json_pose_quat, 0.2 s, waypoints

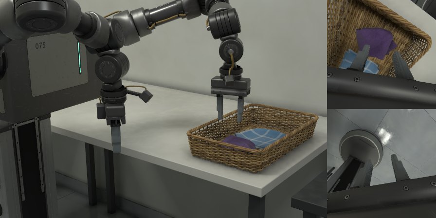R 397 -51 137, 0 0 -100, 73 -68 0, 40. L 515 332 137, 0 0 -100, -97 -25 0, 50. Base. Camera 1237 -916 590, -59 75 -29, 79 61 -2
{"right": {"position": [0.397, -0.051, 0.137], "rotation": [0.002, -0.917, -0.398, -0.001], "gripper": 0.040}, "left": {"position": [0.515, 0.332, 0.137], "rotation": [0.000, -0.789, 0.614, -0.002], "gripper": 0.050}, "base": [0.000, 0.000, 0.000]}

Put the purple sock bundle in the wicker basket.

{"left": {"position": [0.536, 0.313, 0.170], "rotation": [0.000, -0.789, 0.614, -0.001]}}
